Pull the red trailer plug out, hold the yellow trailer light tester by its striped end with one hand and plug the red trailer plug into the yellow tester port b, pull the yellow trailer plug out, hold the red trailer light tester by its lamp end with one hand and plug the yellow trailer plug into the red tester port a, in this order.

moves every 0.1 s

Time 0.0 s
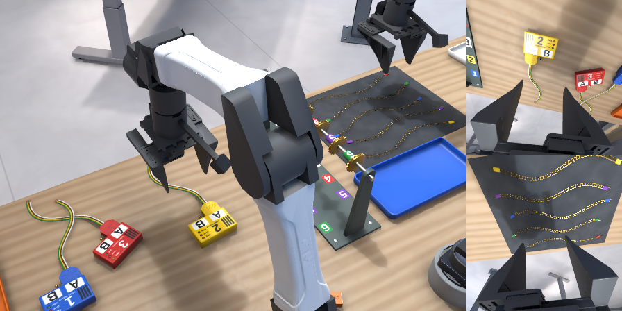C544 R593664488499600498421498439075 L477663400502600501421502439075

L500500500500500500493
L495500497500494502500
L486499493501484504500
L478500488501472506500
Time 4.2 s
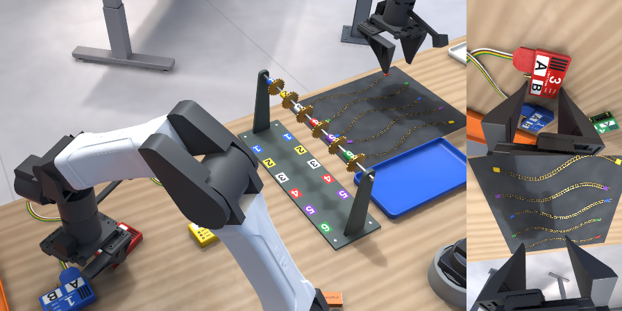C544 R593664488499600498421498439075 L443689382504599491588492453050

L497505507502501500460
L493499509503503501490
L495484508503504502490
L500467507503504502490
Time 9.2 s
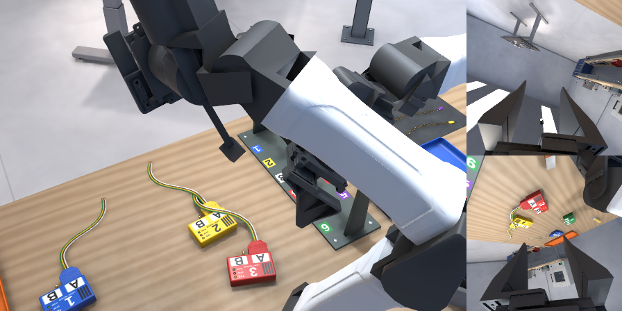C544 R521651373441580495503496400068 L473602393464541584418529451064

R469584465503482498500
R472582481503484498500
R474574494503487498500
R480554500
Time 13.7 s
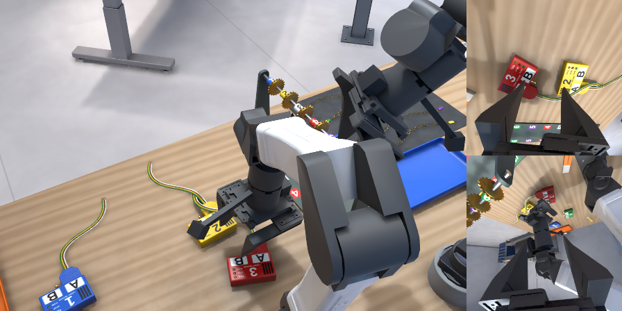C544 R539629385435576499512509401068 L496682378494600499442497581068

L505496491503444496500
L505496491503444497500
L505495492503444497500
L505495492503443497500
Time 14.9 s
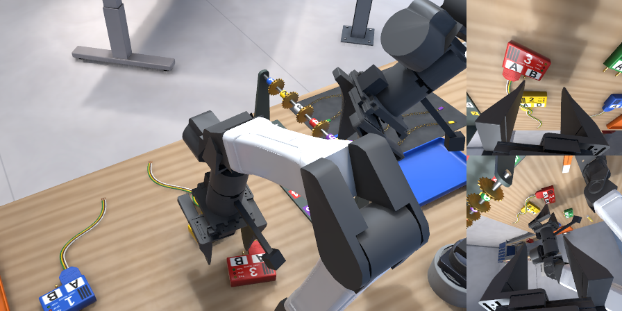C544 R539629385435576499512509401068 L495679370491600501417493445068

L505499485501444502500
L506499486501444501500
L505499487501444501500
L505499487501444501500
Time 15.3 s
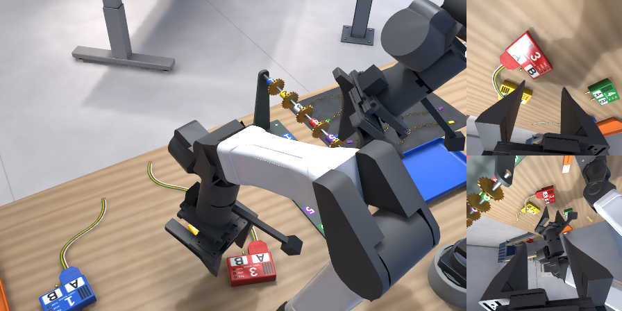C544 R539629385435576499512509401068 L495679368490600501452496412068

L505500487501444501500
L506500487500446501500
L506500488500449500500
L506500489499454500500
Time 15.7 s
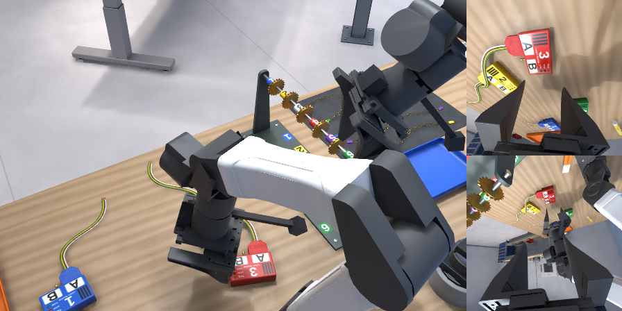C544 R539629385435576499512509401068 L496679366490599499496499400068

L505501489499460500500
L505501490498470500500
hold
hold
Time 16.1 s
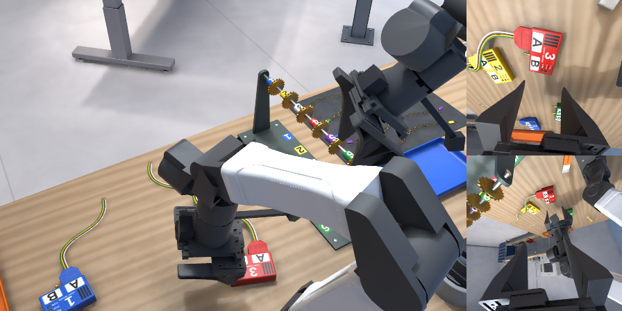C544 R539629385435576499512509401068 L496678366490599498522500402068

hold
hold
L507509502499497496500
L512516512500498493500
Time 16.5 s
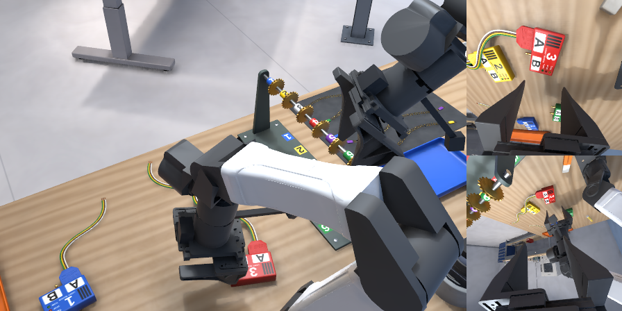C544 R539629385435576499512509401068 L496678366491600498525500403068

L516524518499498490500
L518530520498497488500
L515528518500495490500
L510525514501495494500
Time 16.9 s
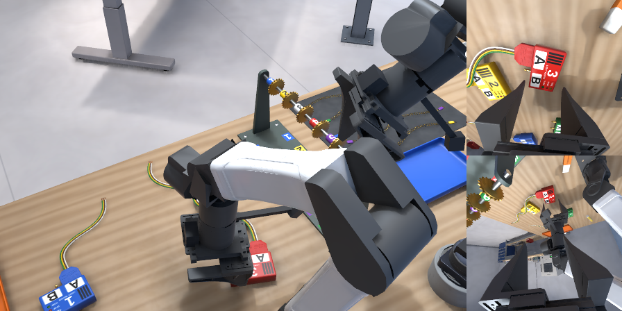C544 R539629385435576499512509401068 L500684369500600493524494403068

L507521511
L505518509
hold
L502510506
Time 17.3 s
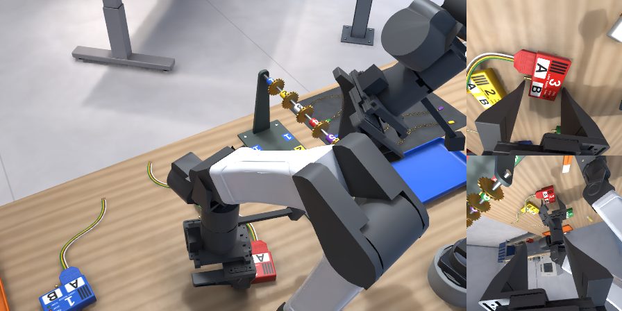C544 R539629385435576499512509401068 L502689370502600493526493404068

hold
hold
hold
hold
L504505503501498498460
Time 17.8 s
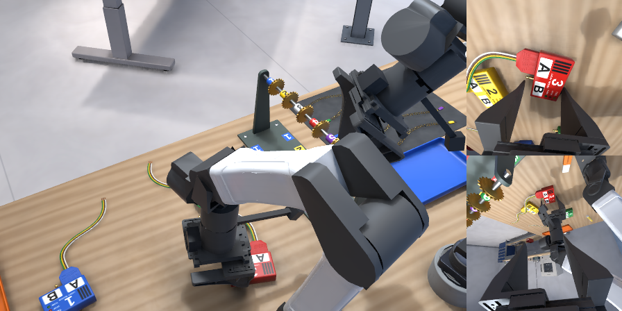C544 R539629385435576499512509401068 L501689371501600495527495404068

L504504503501499498460
L504500502501503497460
L504495502501507497490
L503487504502510498490
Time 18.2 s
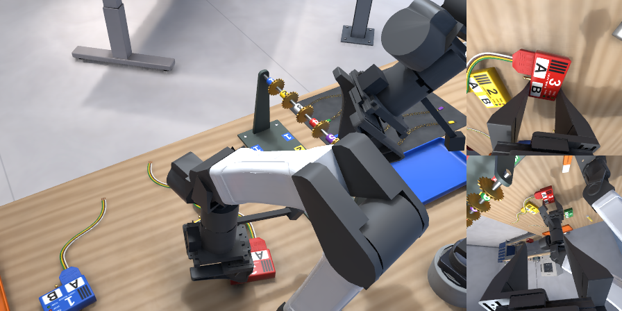C544 R539629385435576499512509401068 L501689371501600495526495404049

L500481507503512499490
L496482515504516500500
L493490520505519500500
L498503514503518498500
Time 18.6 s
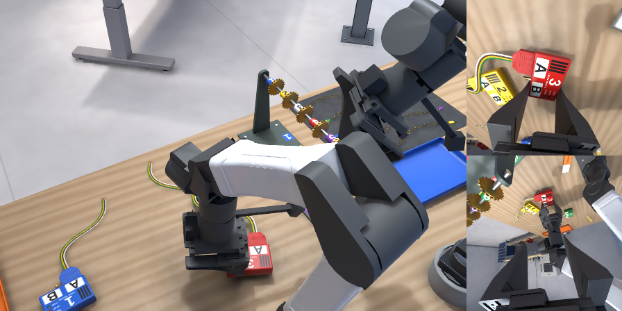C544 R539629385435576499512509401068 L500685373499600497516497401050

L505515505500515495500
L506518501
L506516502
L506514501
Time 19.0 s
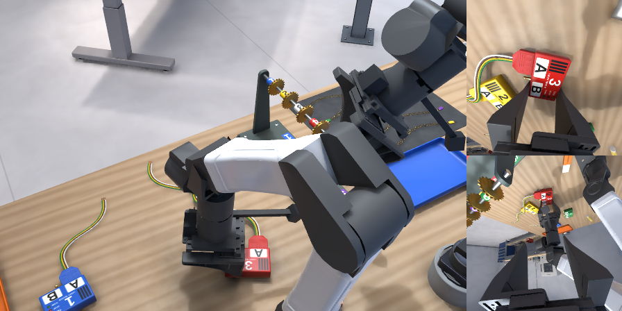C544 R539629385435576499512509401068 L500689373501600495506495400050

hold
hold
L505507502501503498514
R504487503 L505505502501502498500
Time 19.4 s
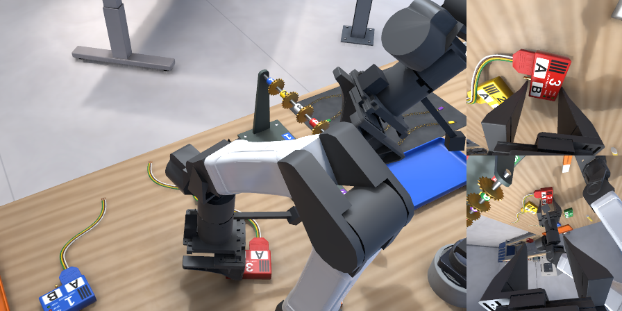C544 R539629385435576499512509401068 L500689373501600495506495400064

R504487503501500503500
L504502502
L502493503502501499500
L501483505503502499500
L501473505
L500463506505503501500
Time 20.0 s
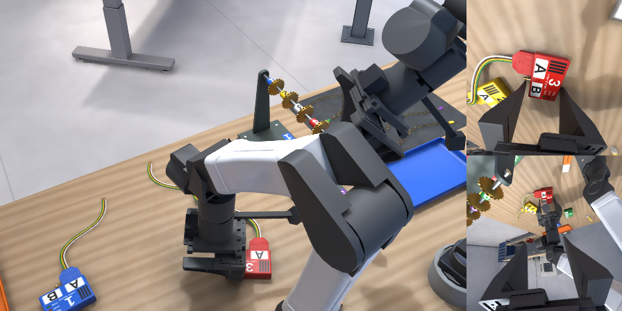C544 R539629385435576499512509401068 L500688373502600495505495400064

L497451512512511505500
L496441515519521508500
L492432517524530512500
L489424520527536516500
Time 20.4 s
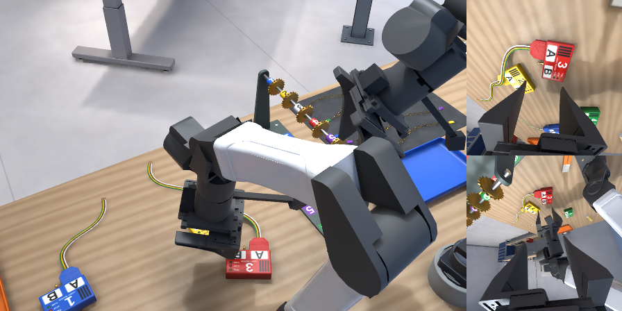C544 R539628385435576499512509401068 L497675378493599509495509401064

L484419524529539521500
R502492501501500502500 L482416529530542525500
R494511491498500499500 L484414529529543528500
R484533479496500496500 L487413530528544529500
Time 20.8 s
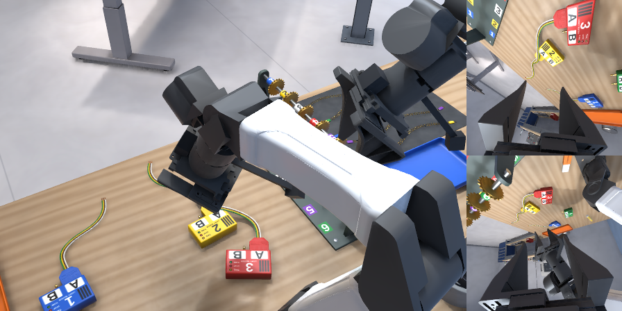C544 R539628384435576499512509401068 L492653385480589540459530414064

R473551472496502495500 L488414532526544530500
R463568466497503495500 L487415534526543530500
R460580464498505494500 L487415535525543532500
R460580463497505496500 L488416534525542533500
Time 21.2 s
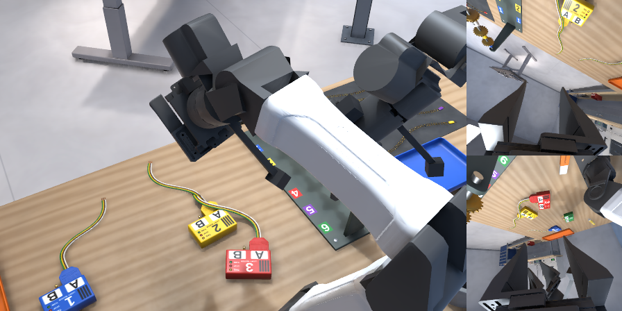C544 R532641379438579499510507401068 L488629393478571567425531442064

R455568466493506500500 L490419534524541534500
R450558471490506503500 L492424532523539534500
R448554478490503503500 L495433528521534531500
R451552483492499503500 L496445523518529527500
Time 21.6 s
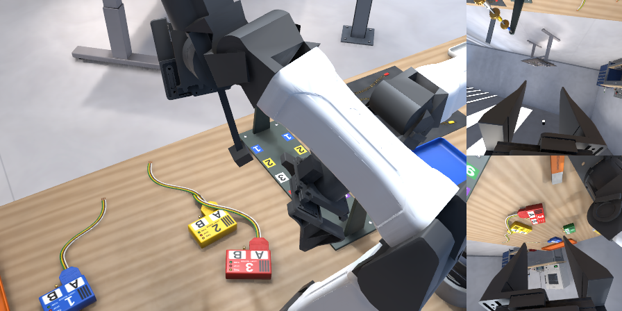C544 R523658372440580500506505400068 L486611400484553583406517471064

R456544489493497502500 L498461517514521520500
R462534494495495503500
R470520495
L498488506
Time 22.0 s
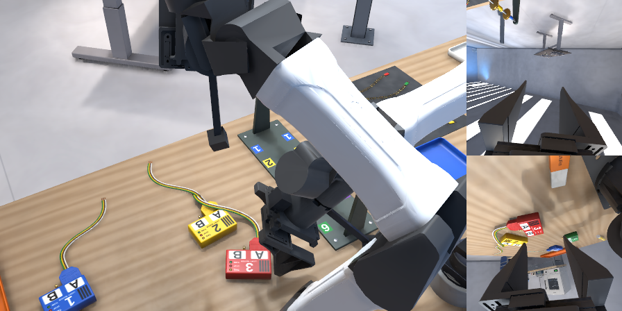C544 R514673370442581496507501400068 L486601403492541591401503490064

hold
hold
L496490504503503504500
hold
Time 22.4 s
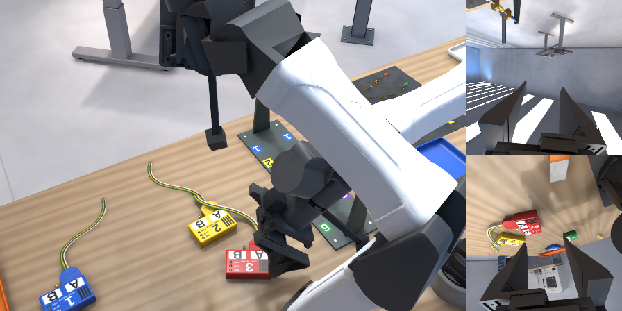C544 R512673370440580495509500400068 L486601404493541591400502492064

L496490504
hold
R492506499498499501500
R493516511500504499500
R494526524501509497500
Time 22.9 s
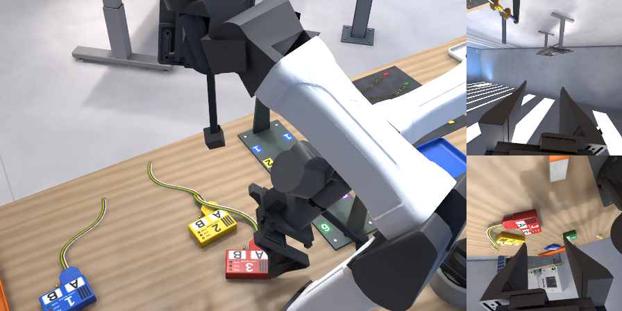C544 R511673370440580494509500400068 L486601404494541591400502492064

R494531532502511496500
R494534535502512496500
R496530528
R495522518
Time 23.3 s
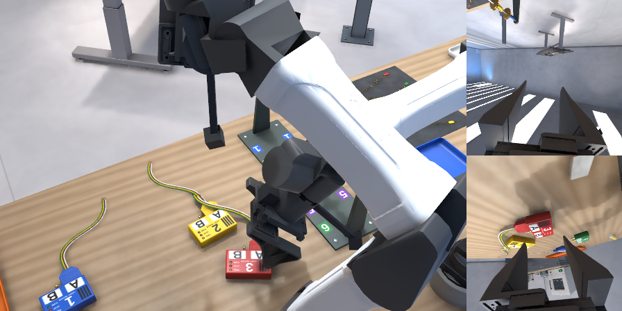C544 R511677377442582500501501400068 L486601404494541591400501492064

hold
hold
hold
hold
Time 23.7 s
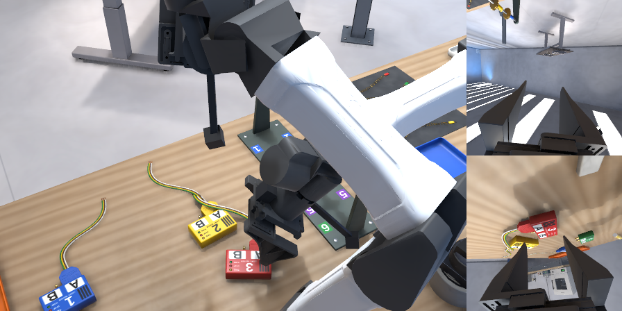C544 R510678378442581500500500400068 L486601404494541591400501492064

hold
R499518498504499498500
R500522492507496497500
R499532491508495496500
R498540493509496497500
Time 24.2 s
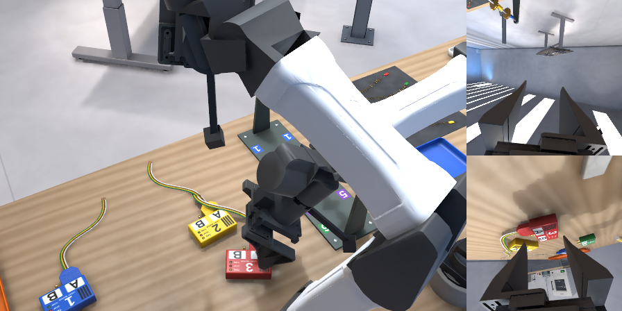C544 R509681377443582501502503400068 L486601404494541591400501492064

R502541495507496496500
R503536498506498497500
R501528500
hold
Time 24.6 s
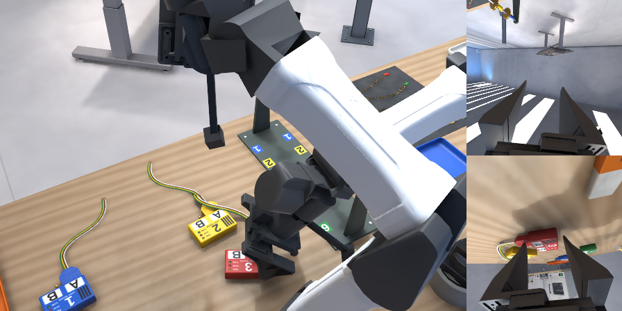C544 R510686376444583503504506400068 L486601404494540591400501492064

hold
hold
hold
R500505501496500500460 L497492503503502503485
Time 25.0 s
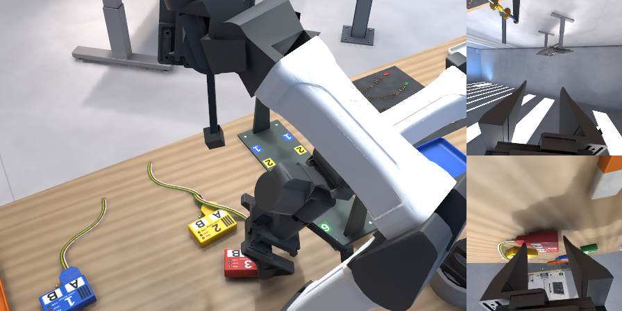C544 R510687376443582504503507400066 L486601404494540591400501492064

R497491502491501502460
R498488503490501502460
R501487502491501500490
R500480501492501500490
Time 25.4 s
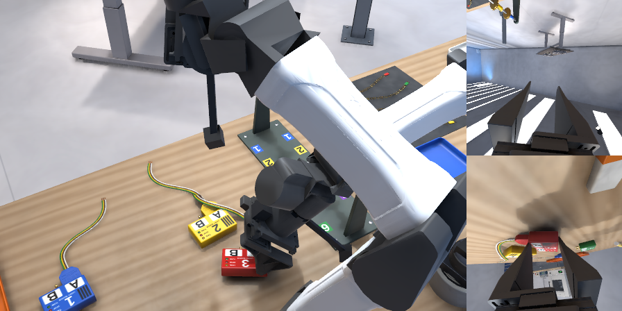C544 R508686377442581500503502400050 L486601404494540591400501493049

R500473501494501501490
R500466501
R502457498495502502500
R510444484489505504500
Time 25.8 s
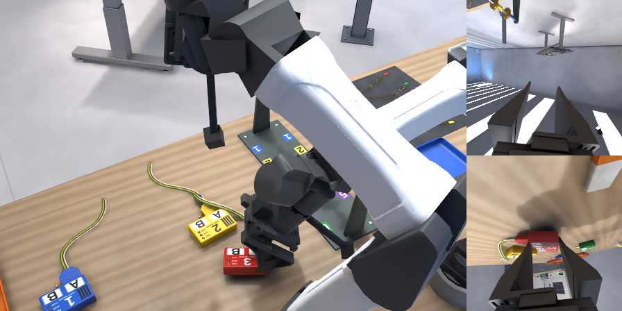C544 R509685377443582499503501400050 L486601404494540591400501493049

R519432471485508508500
R533419473488506509500
R544409483496502510500
R549405497506496510500
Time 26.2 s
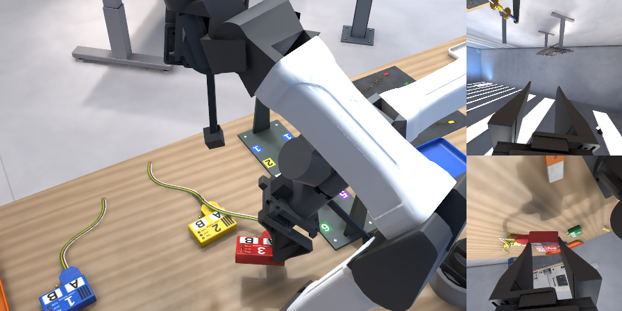C544 R517667371439579494500493400050 L486601404494540591400501493049

R547408514517491510500
R539411532527486511500
R530417544537482511500
R521427549544479509500
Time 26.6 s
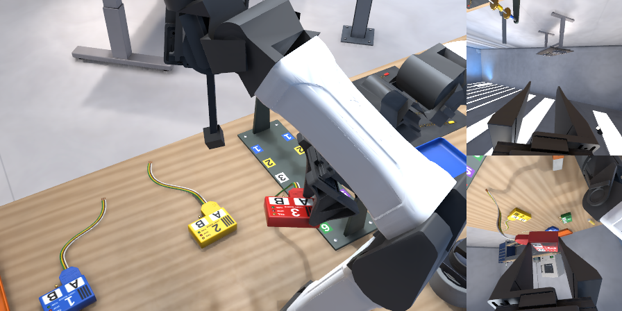C544 R527645376432573500512511401050 L486600404494540591400501493049

R512436549548477507500
R501453546552476502500
R492470544554476498500
R480477544555479497500
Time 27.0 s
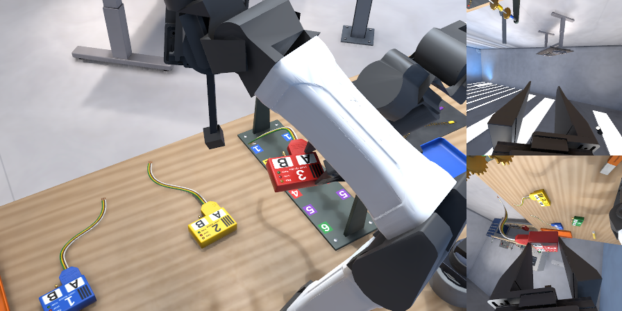C544 R527634387428568515530550419050 L486600404494540591400501493049

R468485543555481496500 L498496502502502501500
R461496540556483493500 L501515497498504494500
R459500536556484491500 L506537491494506484500
R457500533555486491500 L509558486491509473500
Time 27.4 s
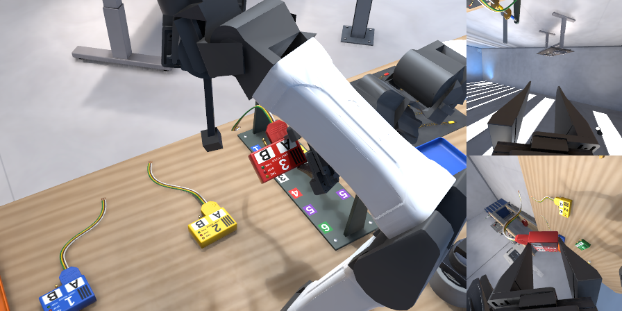C544 R519636395430563533548576456050 L485602403496540591400505493049

R456500530555487492500 L515576482489512463500
R458507526555489490500 L519580481491513456500
R462516521556491488500 L522575482494512453500
R471523512556494488500 L524563484497510454500
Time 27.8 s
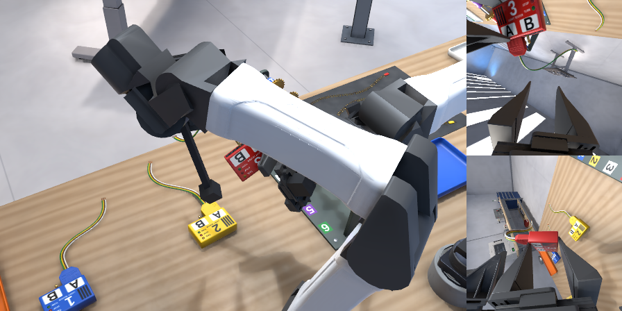C544 R509639401430550551559581500050 L486625398518548586409541497049

R480527504555497487500 L523550486500507457500
R489520500549500490500 L520536489502505463500
R496508498541502495500 L517525491503503470500
R500495497529503500500 L513514494503502479500
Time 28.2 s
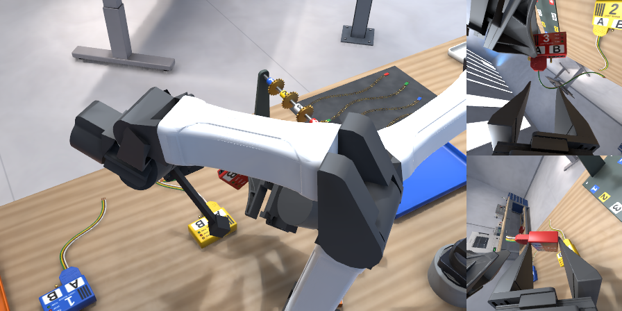C544 R506649402434535567569564534050 L490638395536540584427569498049

R501489496519503503500
L508502498503502492500
R501494497
L504502499
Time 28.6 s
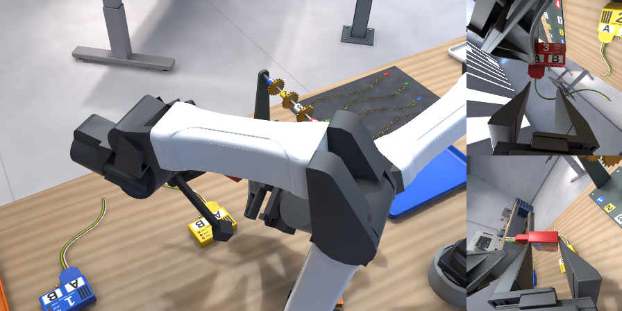C544 R506645401434527570568562539050 L491638395539537585431572501049

hold
hold
hold
hold
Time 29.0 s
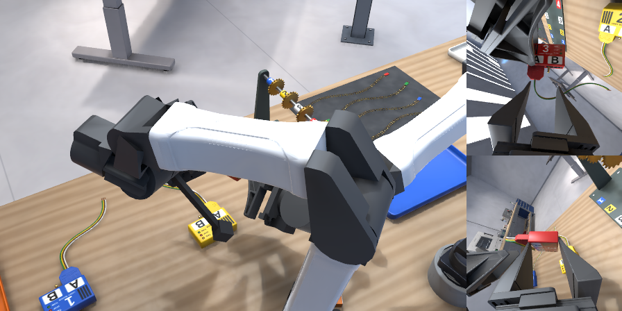C544 R506645402434527570568562540050 L491638395539536585431572501049

hold
hold
hold
hold
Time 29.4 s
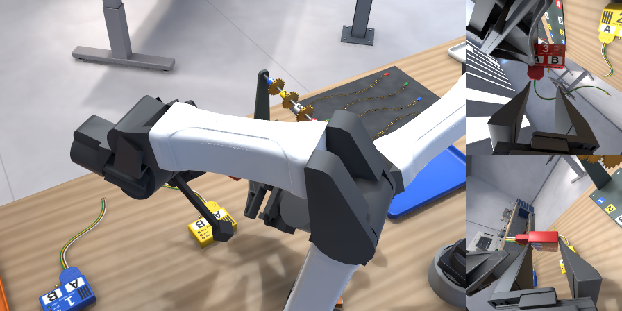C544 R506645401434527570568562540050 L491638395539536585431572501049

hold
hold
L503502500
L506500503495504496500
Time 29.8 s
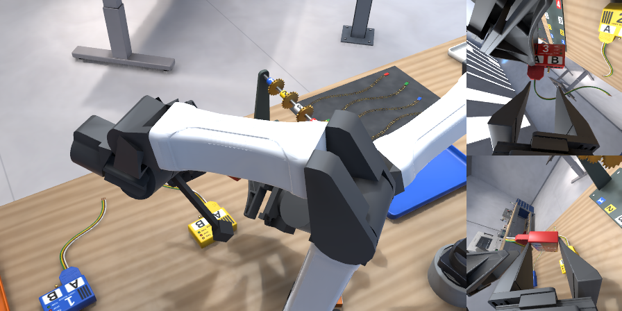C544 R506645401434527570568562540050 L491638395539536585431572501049

L510497507490508497500
L516495511484511493500
L520493513479512491500
L522497511478509489500
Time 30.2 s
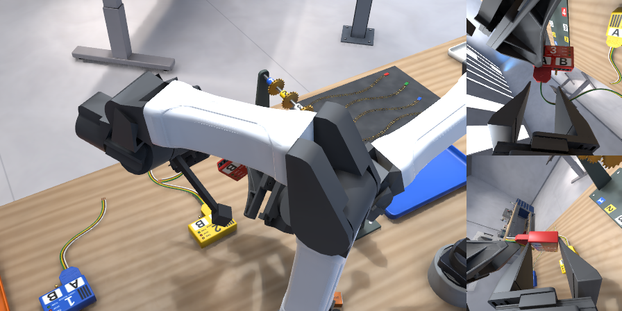C544 R506645401434527571568562540050 L495636399549542576433574503049

L522502508479506489500
L519507506484503492500
L515508505490501497500
L508507504
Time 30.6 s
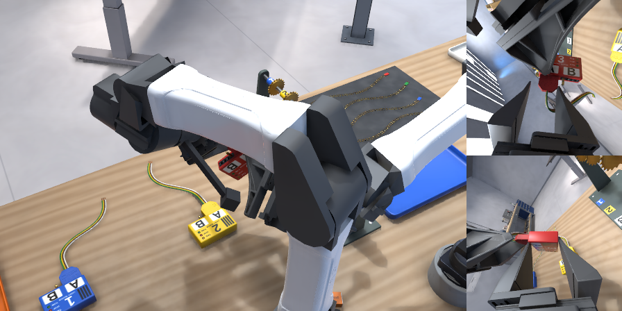C544 R506645402435526571568562540050 L500637401556547568438579496049

L505505504
hold
hold
hold
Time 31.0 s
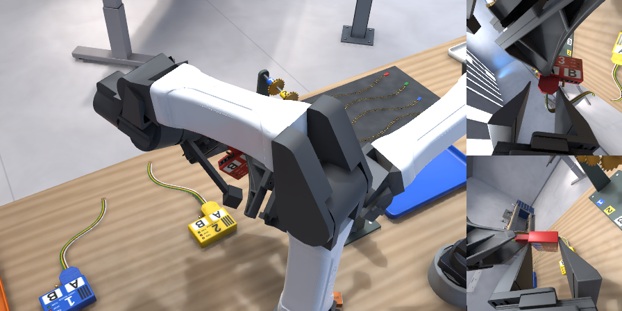C544 R506645402435526571568562540050 L501637402556548568439579495049

hold
hold
hold
hold
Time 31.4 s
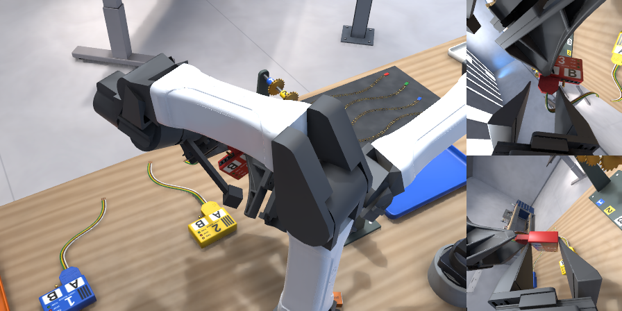C544 R506645402435526571568562540050 L501637402556548568439579494049

hold
R500503496503501500500 L501504499497499502500
R500501496504501500500 L500506498495499503500
L500506497
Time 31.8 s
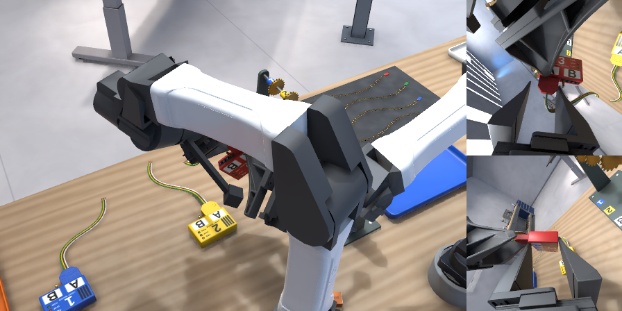C544 R506645402435526571568562540050 L501638402556549567439579493049

L500506498496499503500
R500501497504501500500
hold
R501501497
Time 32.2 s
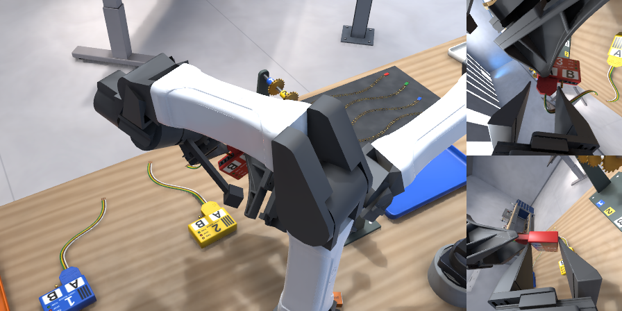C544 R506644402435526571568560541050 L501638401555550567439579491049

hold
R501501497 L501503499
hold
hold
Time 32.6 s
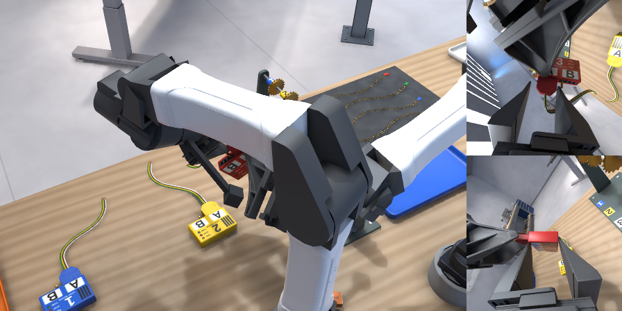C544 R506644402435526571569560541050 L501638401555550567439579491049

hold
hold
hold
hold
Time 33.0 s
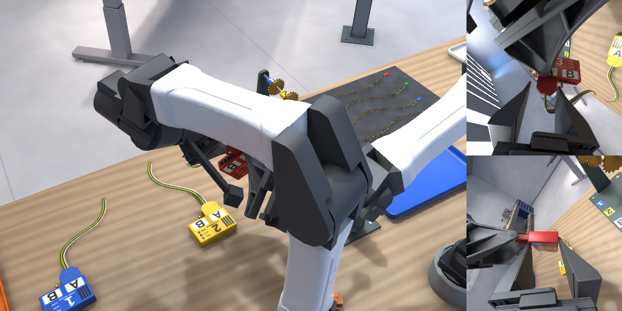C544 R506644402435526571569560541050 L501638401555550567439579491049

L501503499499500502460
L501503499499500502460
L502502498499500501464
hold
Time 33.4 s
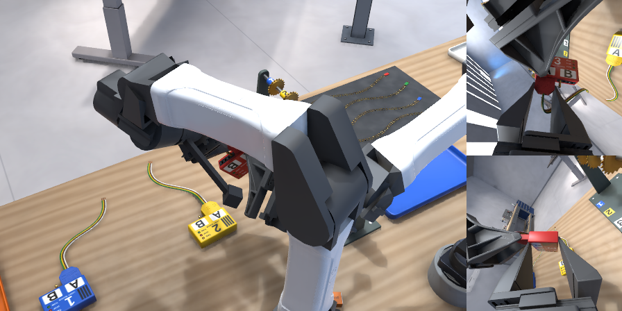C544 R506644402435525572568560541050 L500639401554551567438578491034

hold
hold
hold
R505511505505504497500 L495497503504499504500
